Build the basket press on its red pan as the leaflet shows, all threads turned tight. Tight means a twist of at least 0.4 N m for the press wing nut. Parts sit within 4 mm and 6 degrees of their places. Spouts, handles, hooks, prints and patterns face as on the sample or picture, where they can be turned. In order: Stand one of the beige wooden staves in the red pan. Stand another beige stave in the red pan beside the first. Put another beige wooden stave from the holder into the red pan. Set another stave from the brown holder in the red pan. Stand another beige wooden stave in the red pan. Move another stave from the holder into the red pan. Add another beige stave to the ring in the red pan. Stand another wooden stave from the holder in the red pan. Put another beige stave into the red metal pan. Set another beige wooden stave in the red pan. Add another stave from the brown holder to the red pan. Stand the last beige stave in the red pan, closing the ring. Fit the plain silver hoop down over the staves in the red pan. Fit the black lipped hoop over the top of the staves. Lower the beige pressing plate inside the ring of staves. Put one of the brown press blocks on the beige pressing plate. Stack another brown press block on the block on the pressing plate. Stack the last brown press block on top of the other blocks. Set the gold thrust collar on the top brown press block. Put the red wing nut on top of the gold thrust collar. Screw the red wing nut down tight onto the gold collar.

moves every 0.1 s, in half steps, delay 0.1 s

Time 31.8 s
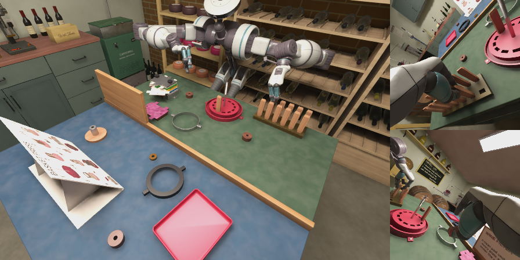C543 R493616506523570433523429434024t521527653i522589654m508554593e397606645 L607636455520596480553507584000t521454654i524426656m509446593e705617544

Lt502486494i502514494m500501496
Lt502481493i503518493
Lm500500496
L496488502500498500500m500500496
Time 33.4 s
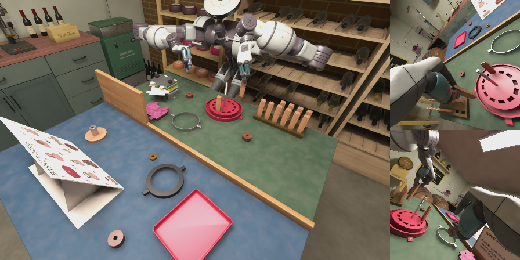C543 R493616506523570433523429434024t521527653i522589654m508554593e397606644 L561613467525596489519506598000t522453653i525428655m509444579e659593496

L412460444498480498500e404404472
L430468452498484500500e424414488
L450478464498488500500e448432498
L472486476e470458502
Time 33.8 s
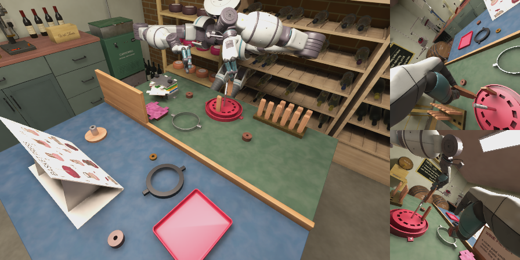C543 R493616506523570433523429434024t521527653i522589654m508554593e397606645 L544605457528596493505506600000t522453653i525428655m509444579e642575492

L490496490e490484502
L500498498498500502500e502496502
L502500500
hold
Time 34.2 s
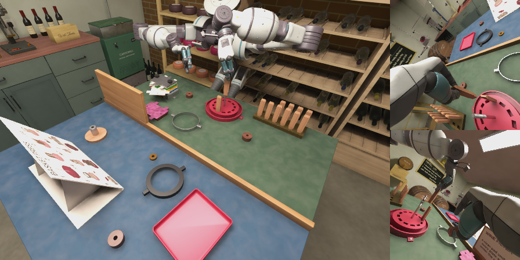C543 R493616506523570433523429434024t521527653i522589654m508554593e397606645 L541604455528596493503507600000t522453653i525428655m509444579e641573492

hold
L502524502496496500500e504496504
L504550504494492500500e506490506
L504576504496494500500e508482510
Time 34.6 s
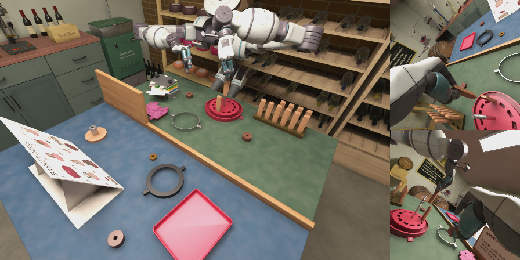C543 R493616506523570433523429434024t521527653i522589654m508554593e397606645 L542607455528596492501508600000t522453653i525428655m509444579e641572493

L502586500e504476512
L502590500e502496504
L500578500
L500558500
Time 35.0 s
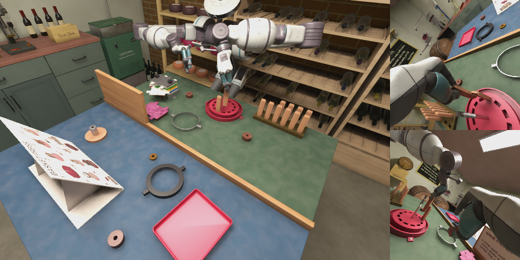C543 R493616506523570433523429434024t521527653i522589654m508554593e397606645 L542624456528596491499509600000t522453653i525428655m509444579e642571494

L500538500
L500524500
L500518500t503483494i502516494
L500510500
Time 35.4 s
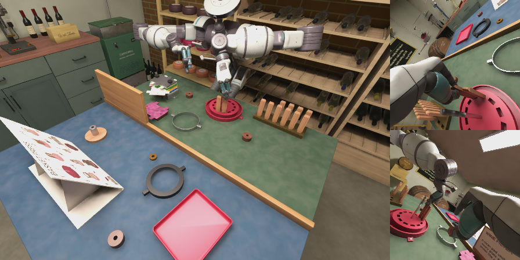C543 R493616506523570433523429434024t521527653i522589654m508554593e397606645 L542632456528596491499509600000t522453653i525428655m509444579e642572493

hold
hold
Lt504479492i504520492
L500504502t506469486i506530486m500500501
L500508502t506467485i506532485
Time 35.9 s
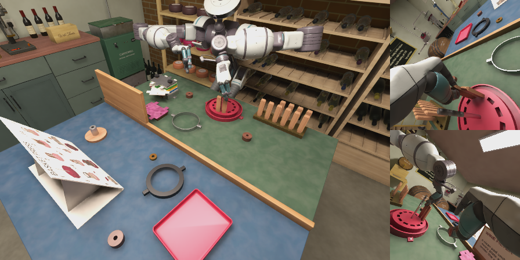C543 R493616506523570433523429434024t521527653i522589654m508554593e397606645 L542633456528596491499509600000t522453652i525428654m509444579e642573493

L500512502
L500512500
L500512500
L500512500
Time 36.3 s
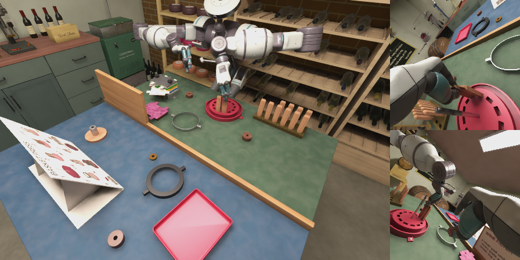C543 R493616506523570433523429434024t521527653i522589654m508554593e397606645 L542635456528596491499509600000t522452652i524428654m509444579e642573493

L500512500
L500510500
L500510500
L500510500
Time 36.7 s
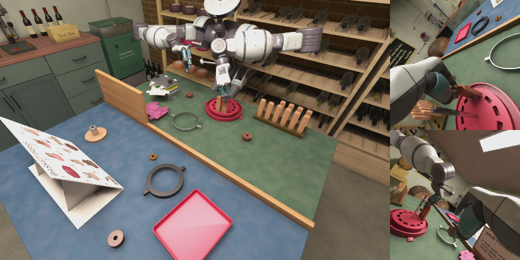C543 R493616506523570433523429434024t521527653i522589654m508554593e397606645 L542637456528596491499509600000t522452652i524428654m509444579e642574492

L500510500
L500512500
L500512498
L500502498
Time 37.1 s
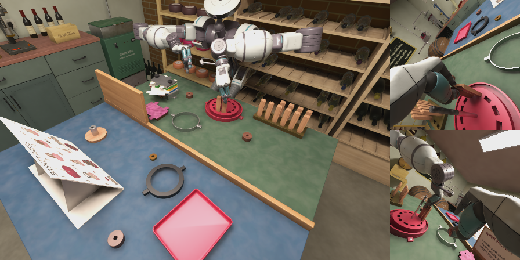C543 R493616506523570433523429434024t521527653i522589654m508554593e397606645 L542637456528596491499510600000t521452652i524428654m509444579e642574492

hold
hold
hold
hold
hold
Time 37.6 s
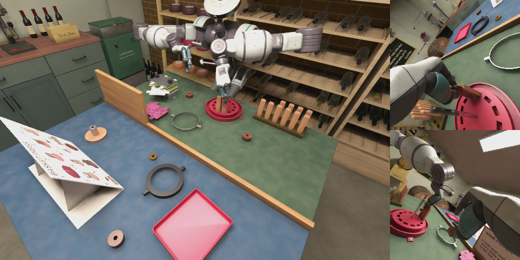C543 R493616506523570433523429434024t521527653i522589654m508554593e397606645 L542637456528596491499509600000t522452652i524428654m509444579e642574492

L502502500t504479492i504522492m500500499
L502500500t501495499i501505499m500500499
Lt500501500i499500500m500500501
Li499500500m500500501
Lt500500499i500499499
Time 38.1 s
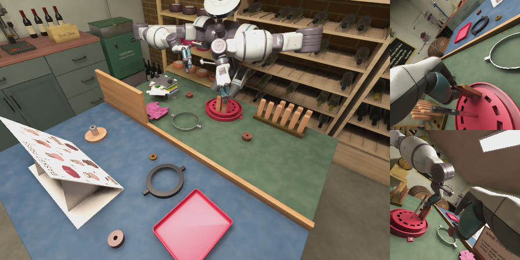C543 R493616506523570433523429434024t521527653i522589654m508554593e397606645 L542637456528596491499509600000t521455653i524426655m509444580e642574493

L500498500t500500499i500499499
L500482500t500503499i499497499
L500460500t500504500i499496500
L504430498
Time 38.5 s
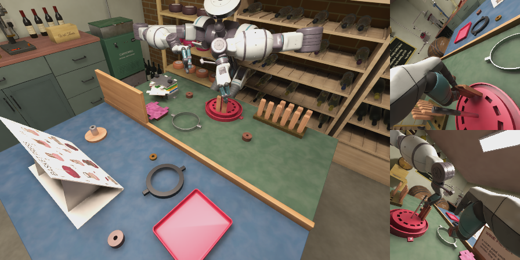C543 R493616506523570433523429434024t521527653i522589654m508554593e397606645 L542634456528596491499509600003t521457652i524423654m509444580e642572493

L516412494500502500500t500504501i500499501m500500502
L548420480500510500500m500502508e558506524
L582446468500518500500t500503501m500501505e594540532
L606482456502524500500m500503506e614572538
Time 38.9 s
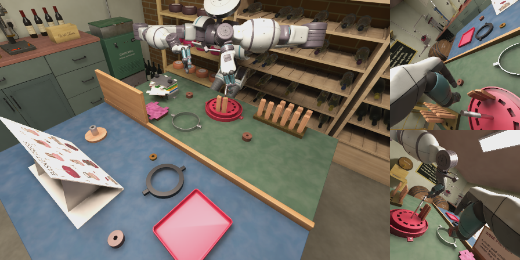C543 R493616506524570433523429434024t521527653i522589654m508554593e397606645 L551618452527596489506509599007t521461653i524422655m509446585e653573498

L614506456502526500500m500502505
L616520462502526500500
L616522472502526500500m500500503
L618520484502526500500i499500500m500499502
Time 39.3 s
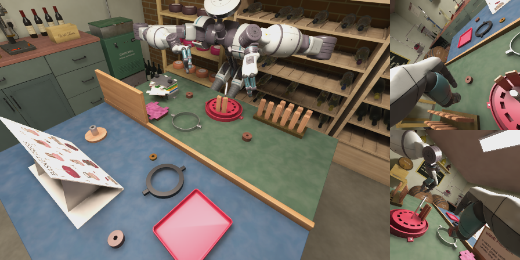C543 R493616506524570433523429434024t521527653i522589654m508554593e397606645 L574620444524596486525508597007t521462653i524422655m509448590e677593509

L620520494500526500500
L620522506502526500500m500499502
L618522514502526498500m500499502
L608518518502524498500
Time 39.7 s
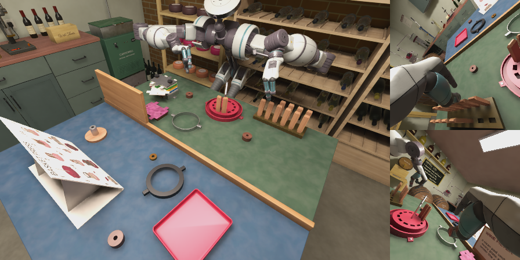C543 R493616506524570433523429434024t521527653i522589654m508554593e397606645 L599624445521596482543508590008t521462653i523422655m509446593e693619525

L594516518502520498500e536590566
L570512514502514498500
L548510510502510498500
L522502504
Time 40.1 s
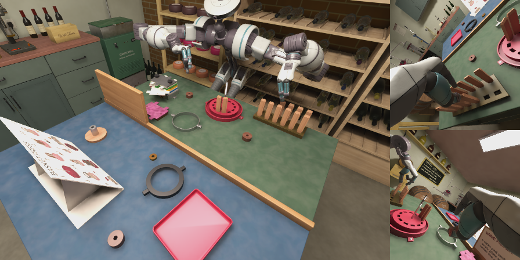C543 R493616506523570433523429434024t521527653i522589654m508554593e397606645 L614627448519596480553507585008t521462653i523422655m509446593e698634535

L508502500
hold
hold
L498512502
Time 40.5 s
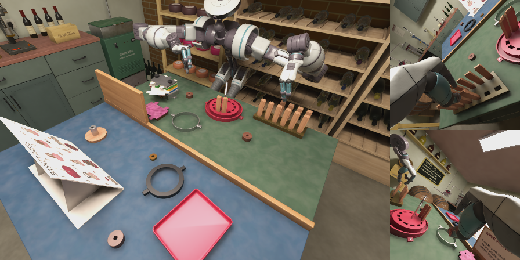C543 R493616506523570433523429434024t521527653i522589654m508554593e397606645 L615627448519596480553507584008t521462653i523422655m509446593e698635536

L496526502
L496534502
L498534502t500498500i500503500
L500530500t500495500i501506500
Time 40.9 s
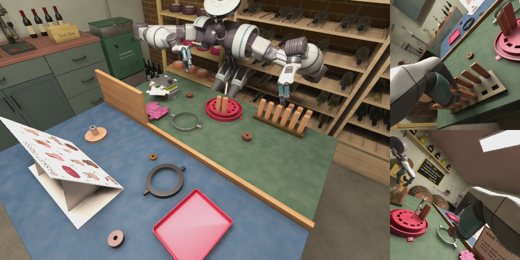C543 R493616506523570433523429434024t521527653i522589654m508554593e397606645 L615633448519596480553507584007t521462653i523422655m509446593e699638538

L500526500i501506500
L500516500t500495500i501506500
Lt500496500i501506500
Lt501500500i500502499
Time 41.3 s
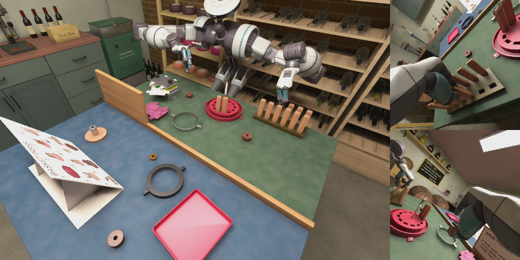C543 R493616506523570433523429434024t521527653i522589654m508554593e397606645 L615636448519596480553507584000t521457653i524429656m509446593e699639539

Lt501493498i501508497m500500498
L500498500t502486495i502514494m500501496
L494482504500498500500t502481493i503518493
L484462512500492500500m500500496
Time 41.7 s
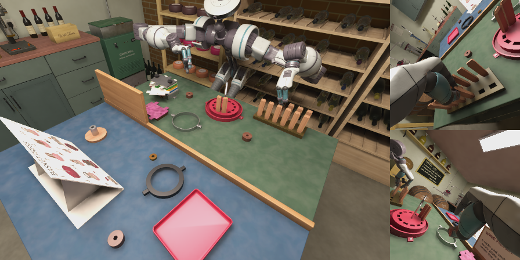C543 R493616506523570433523429434024t521527653i522589654m508554593e397606645 L615635448519596480553507585000t521456653i524430655m509447590e699639539

L460454534500480500500i503518493m500500496
L434454554500468500500m500500496
L416456566500460500500m500500496
L408456568500456500500
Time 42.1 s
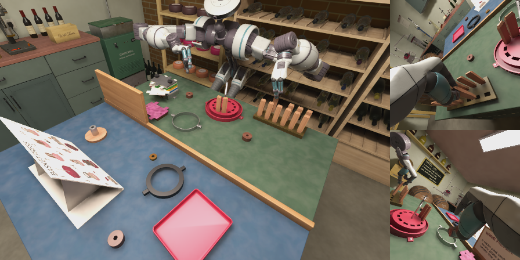C543 R493616506523570433523429434024t521527653i522589654m508554593e397606645 L603626458522596485535507593000t521456653i524430655m509447585e695626529

L406456558500454500500m500500496
L404456544500456500500
L404458524502456500500m500500497
L404460504502458500500m500499498
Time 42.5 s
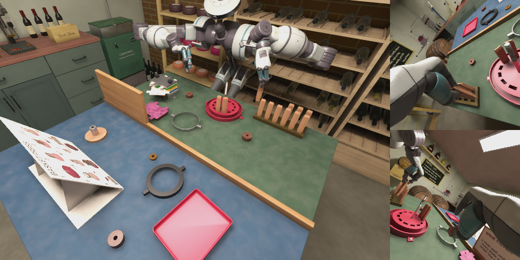C543 R493616506523570433523429434024t521527653i522589654m508554593e397606644 L584618468526596493504507600000t521456652i524430655m509446581e681597512

L404460488500458500500e386368436
L404462472500458500500m500498498e376378446
L402462458500460502500e372378462
L406462452500462502500e374368486
